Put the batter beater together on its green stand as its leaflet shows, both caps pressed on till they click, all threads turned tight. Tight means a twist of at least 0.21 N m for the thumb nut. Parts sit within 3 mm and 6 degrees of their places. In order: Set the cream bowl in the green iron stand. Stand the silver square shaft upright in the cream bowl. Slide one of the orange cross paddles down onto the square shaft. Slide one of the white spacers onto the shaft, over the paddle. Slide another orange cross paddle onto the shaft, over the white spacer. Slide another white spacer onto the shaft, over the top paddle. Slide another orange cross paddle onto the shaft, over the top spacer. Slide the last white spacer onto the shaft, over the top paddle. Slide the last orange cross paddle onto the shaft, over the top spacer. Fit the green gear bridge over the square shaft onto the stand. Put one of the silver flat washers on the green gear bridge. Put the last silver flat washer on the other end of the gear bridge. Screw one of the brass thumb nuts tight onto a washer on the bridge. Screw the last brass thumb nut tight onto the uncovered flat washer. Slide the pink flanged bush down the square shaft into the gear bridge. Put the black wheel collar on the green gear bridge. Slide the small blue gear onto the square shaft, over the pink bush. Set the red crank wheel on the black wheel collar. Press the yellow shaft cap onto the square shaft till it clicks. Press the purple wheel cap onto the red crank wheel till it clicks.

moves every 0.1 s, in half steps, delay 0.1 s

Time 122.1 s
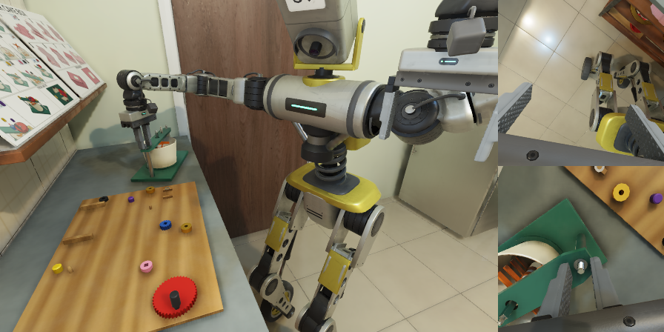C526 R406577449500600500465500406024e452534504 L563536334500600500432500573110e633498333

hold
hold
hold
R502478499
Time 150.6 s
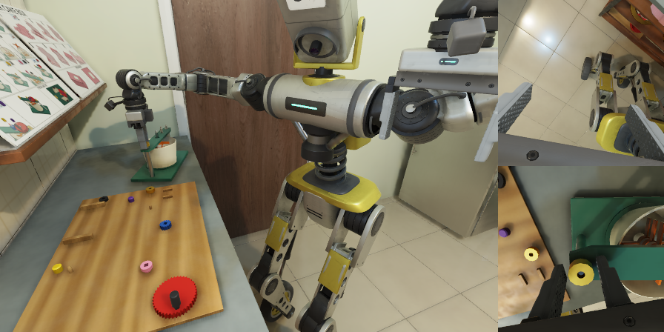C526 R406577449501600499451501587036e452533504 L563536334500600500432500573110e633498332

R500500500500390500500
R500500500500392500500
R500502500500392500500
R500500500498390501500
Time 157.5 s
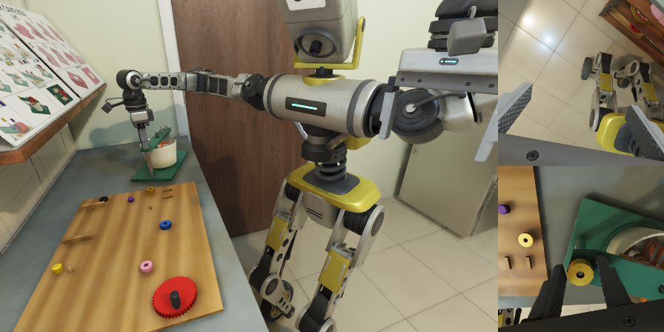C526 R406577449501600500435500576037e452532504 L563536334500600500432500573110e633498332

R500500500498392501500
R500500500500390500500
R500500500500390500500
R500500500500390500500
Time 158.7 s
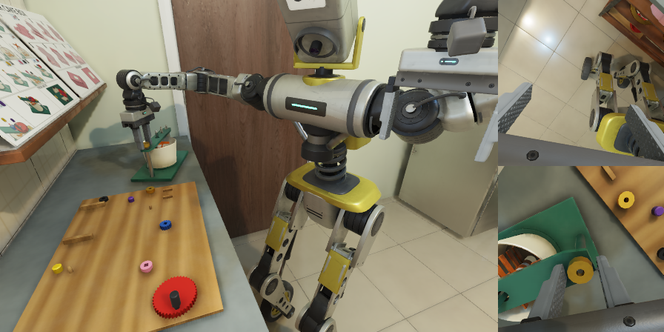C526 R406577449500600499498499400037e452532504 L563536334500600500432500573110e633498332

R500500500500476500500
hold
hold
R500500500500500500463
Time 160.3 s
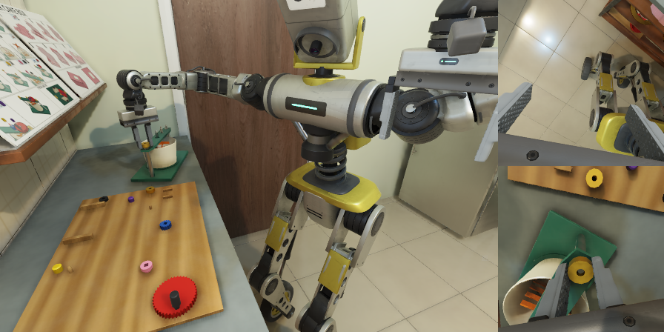C526 R406577449500600500413500450027e452531504 L563536334500600500432500573110e633498332

R499500498500610500500
R498500496502610499500
R497500497500608500500
R497500497500608500500
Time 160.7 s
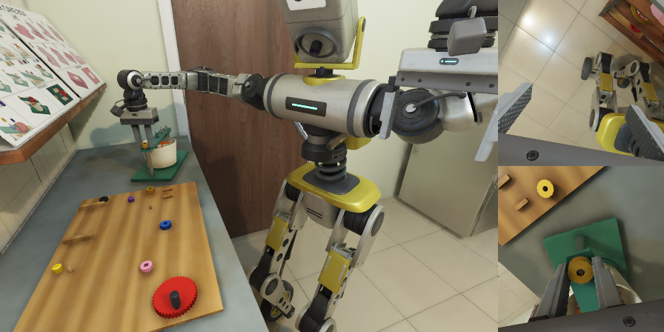C526 R406577449500600500407500537027e452532504 L563536334500600500432500573110e633498332

R497500497498610501500
R497500497498610501500
R495500498500610500500
R495500498500610500500
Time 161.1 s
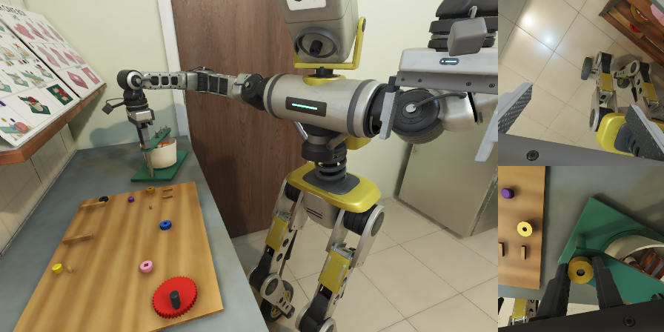C526 R407577449501600500453500588027e452532504 L563536334500600500432500573110e633498332

R495500498500610500500
R495500498501610502500
R494500501501610502500
R494500501501610502500
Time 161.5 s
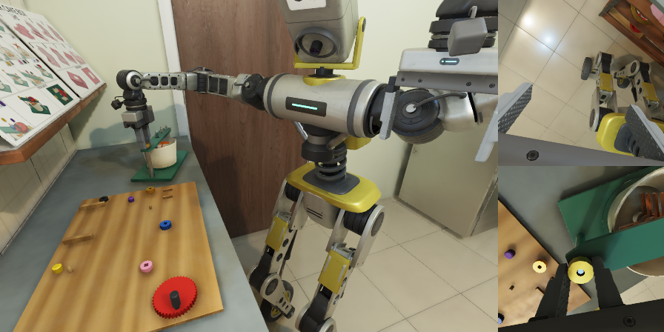C526 R407577449501600500531500595027e452532504 L563536334500600500432500573110e633498332

R494500501501610502500
R495500502503610501500
R495500502503610501500
R496500502503610501500
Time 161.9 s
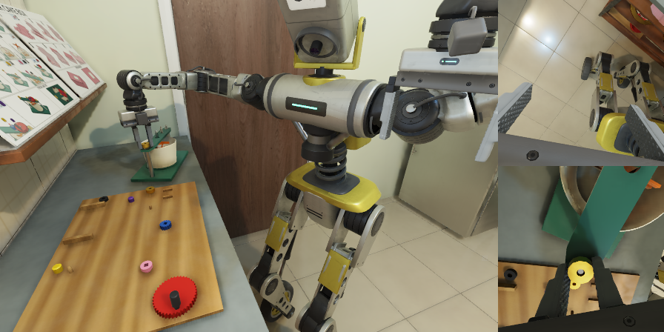C526 R406577449501600499590500543027e452531504 L563536334500600500432500573110e633498332

R496500502502610499500
R496500502502602499500
R496500502500566500500
R497500503500526500510
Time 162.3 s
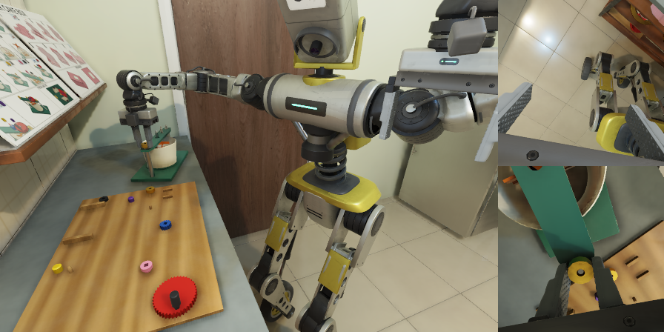C526 R406577449501600500595499470027e452531504 L563536334500600500432500573110e633498332

R499500503500504500509
hold
R500500500
R500500500500492500500
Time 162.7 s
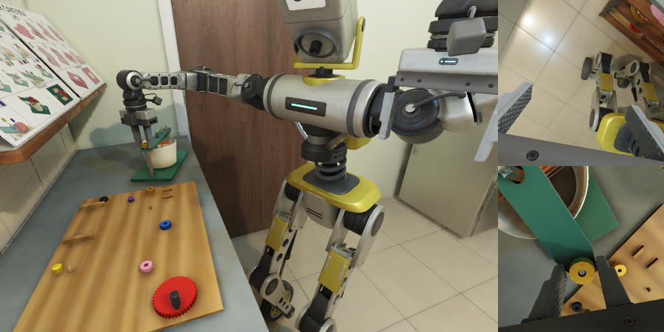C526 R406577449501600499594499466036e452531504 L563536334500600500432500573110e633498332

R500500500500456500500
R500500500500414500500
R500500500500394500500
R500500500500392500500
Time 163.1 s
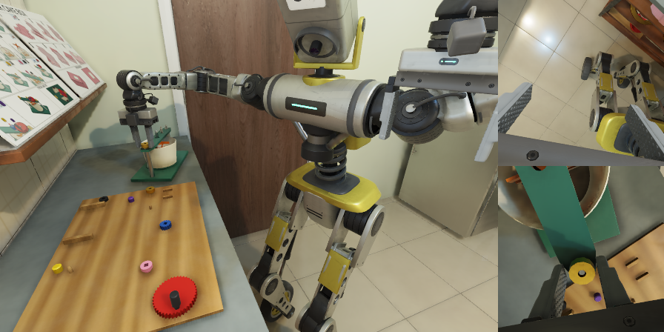C526 R406577449501600500600499507036e452532504 L563536334500600500432500573110e633498332

R500500500498392501500
R500500500498390501500
R500500500501390502500
R499500498501390502500
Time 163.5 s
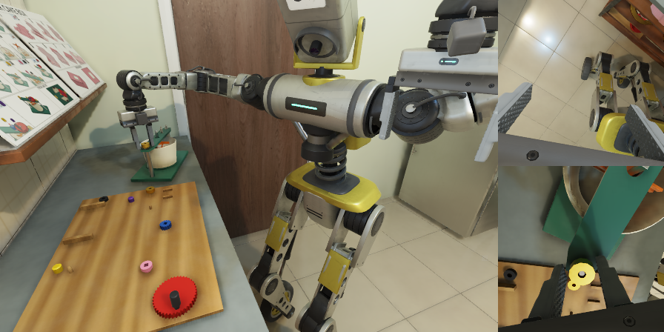C526 R406577449501600499564500577036e452531504 L563536334500600500432500573110e633498332

R500500500500390500500
R500500500500390500500
R500500500498392501500
R500500500498392501500
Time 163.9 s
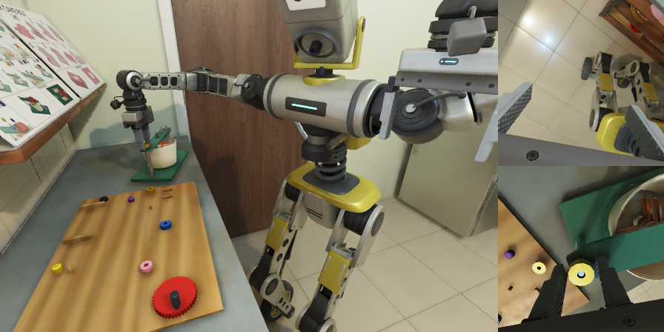C526 R406577449500600500479500598036e452531504 L563536334500600500432500573110e633498332

R500500500500390500500
R500500500500390500500
R500500500500390500500
R500500500500392500500
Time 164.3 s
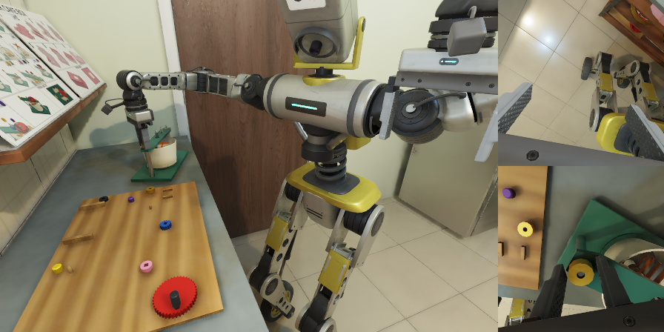C526 R406577449500600500421501561036e452531504 L563536334500600500432500573110e633498332

R500500500500392500500
R500500500498390501500
R500500500498390501500
R500500500500390500500
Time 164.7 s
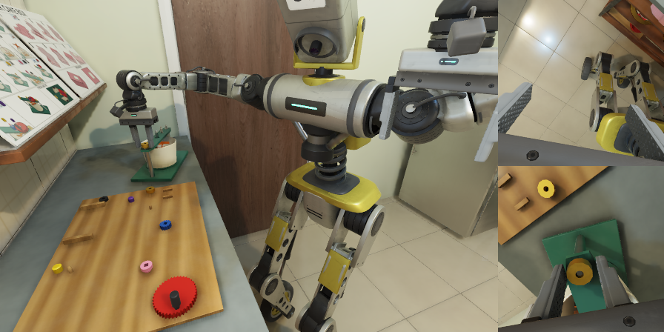C526 R406577449500600499401500485036e452531504 L563536334500600500432500573110e633498332

R500500500500390500500
R500500500500392500500
R500500500500392500500
R500500500500390500500
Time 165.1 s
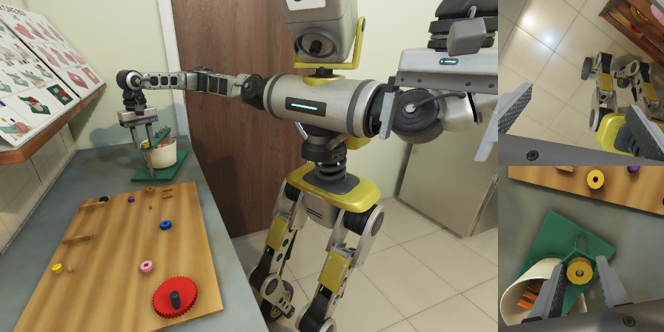C526 R406577449500600500442500419036e452532504 L563536334500600500432500573110e633498332

R500500500500390500500
R500500500498398501500
R500500500500436500500
R501500502500476500500
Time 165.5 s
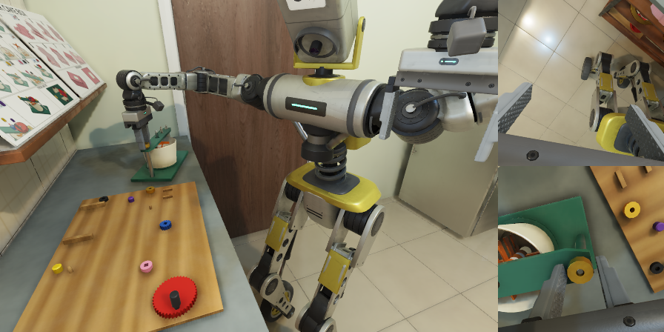C526 R406577449500600499513499401036e452531504 L563536334500600500432500573110e633498332

hold
R500500500
hold
R500500500500500500464
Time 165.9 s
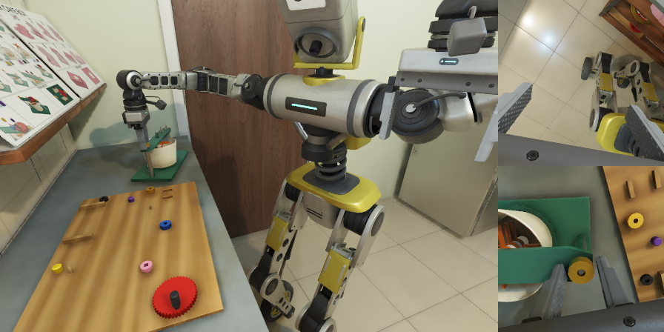C526 R406577449501600499517499402036e452531504 L563536334500600500432500573110e633498332

R500500500
hold
hold
R500500500500508500500
